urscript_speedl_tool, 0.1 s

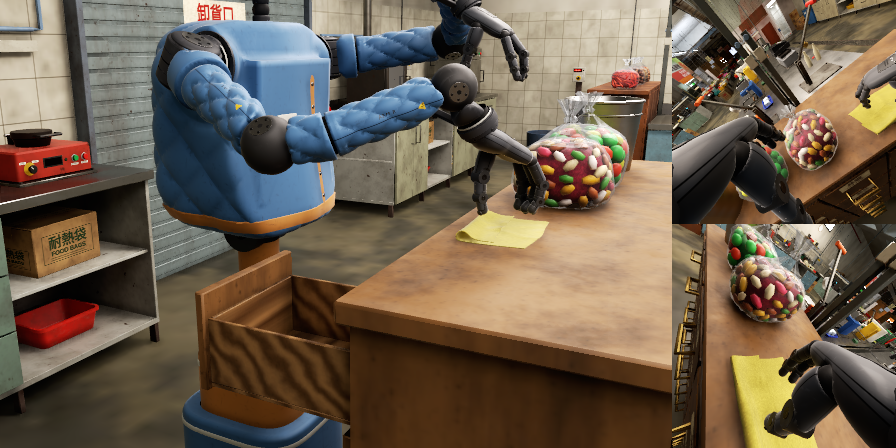R 275 255 1097, 0 100 0, 96 0 27, 55, tips 17 11 124, 27 82 125, 6 83 124, -16 83 121. L 311 55 1401, 0 100 0, -88 0 48, 96, tips 17 13 122, 29 -106 123, 6 -107 125, -18 -107 121. Camera 1328, 0 25 97, 100 1 0

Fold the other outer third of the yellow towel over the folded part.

speedl(in_tool([0.000, -0.038, 0.001, 0.02, -0.02, -1.41]), a=5) # right
rq_move(109) # right
set_thumb([0.000, 0.000, 0.000]) # right
set_index([0.000, 0.000, 0.000]) # right
set_middle([0.000, 0.000, 0.000]) # right
set_ring([0.000, 0.000, 0.000]) # right
speedl(in_tool([0.000, 0.000, 0.000, 0.00, 0.00, 0.00]), a=5) # left
rq_move(0) # left
set_thumb([0.000, 0.000, 0.000]) # left
set_index([0.000, 0.000, 0.000]) # left
set_middle([0.000, 0.000, 0.000]) # left
set_ring([0.000, 0.000, 0.000]) # left
